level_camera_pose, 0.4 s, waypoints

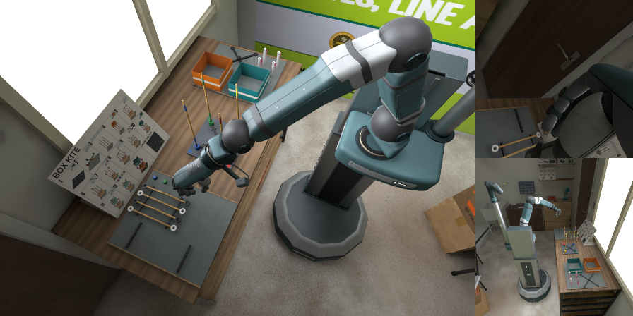R -153 698 276, -18 98 -6, -93 -19 -30, 17, tips 15 7 125, 20 38 112, 6 40 110. Base. Camera 1076, -3 88 48, 100 3 0
R462675319482598494407481470017t500500500i500500500m500500500 B500500500

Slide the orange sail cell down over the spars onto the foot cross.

B376498522
